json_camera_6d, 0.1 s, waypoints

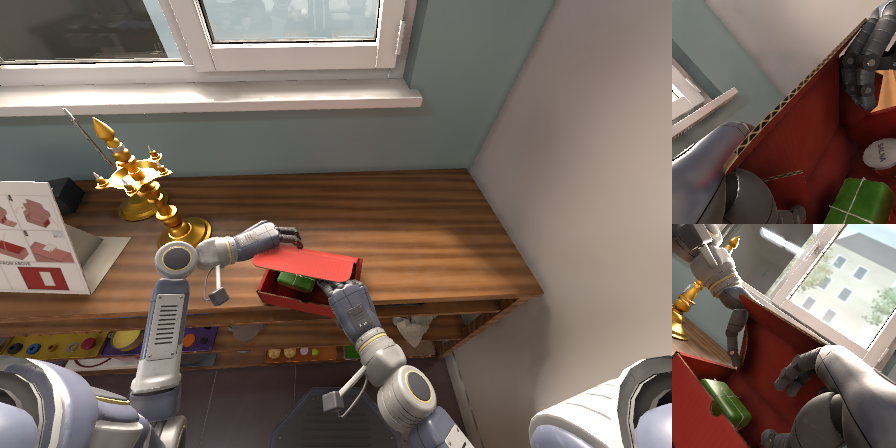R -15 153 546, -34 -5 94, -32 -93 -17, 43, tips 15 19 124, 24 75 125, 6 78 125, -10 40 66, -21 39 60. L -116 68 614, 45 32 84, -72 68 12, 39, tips 14 -19 124, 23 -75 125, 6 -72 125, -10 -41 61, -21 -40 55. Base. Head 0 50. Camera 632, 0 -64 -77
{"right": {"position": [-0.015, 0.153, 0.546], "rotation": [-0.882, 0.361, -0.302, -0.323, -0.931, -0.170], "gripper": 0.043, "thumb": [0.015, 0.019, 0.124], "index": [0.024, 0.075, 0.125], "middle": [0.006, 0.078, 0.125], "ring": [-0.010, 0.040, 0.066], "little": [-0.021, 0.039, 0.060]}, "left": {"position": [-0.116, 0.068, 0.614], "rotation": [0.534, 0.656, -0.534, -0.719, 0.684, 0.122], "gripper": 0.039, "thumb": [0.014, -0.019, 0.124], "index": [0.023, -0.075, 0.125], "middle": [0.006, -0.072, 0.125], "ring": [-0.010, -0.041, 0.061], "little": [-0.021, -0.040, 0.055]}, "base": [0.000, 0.000, 0.000], "head": [0.001, 0.872]}

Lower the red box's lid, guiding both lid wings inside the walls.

{"right": {"position": [-0.014, 0.163, 0.542], "rotation": [-0.885, 0.358, -0.298, -0.366, -0.930, -0.031], "gripper": 0.043, "thumb": [0.015, 0.019, 0.124], "index": [0.024, 0.075, 0.126], "middle": [0.006, 0.076, 0.125], "ring": [-0.010, 0.040, 0.066], "little": [-0.022, 0.039, 0.059]}, "left": {"position": [-0.115, 0.069, 0.616], "rotation": [0.539, 0.649, -0.537, -0.704, 0.697, 0.136], "gripper": 0.039, "thumb": [0.015, -0.019, 0.124], "index": [0.023, -0.073, 0.125], "middle": [0.006, -0.072, 0.125], "ring": [-0.010, -0.041, 0.061], "little": [-0.021, -0.040, 0.057]}, "base": [0.000, 0.000, 0.000], "head": [-0.003, 0.866]}
